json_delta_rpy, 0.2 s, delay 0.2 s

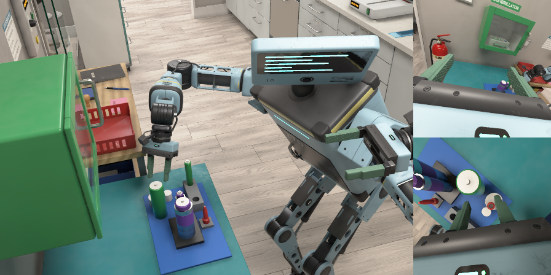R 582 -182 140, 33 25 -91, 60 -80 0, 48. L 384 386 484, 90 -42 -7, -42 -91 4, 110. Base. Camera 961 872 1039, -39 -72 -57, -85 52 -7

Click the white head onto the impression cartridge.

{"right": {"position": {"x": 0.2, "y": -2.3, "z": -12.6}, "rotation": {"roll": -0.2, "pitch": 0.1, "yaw": -0.1}}}
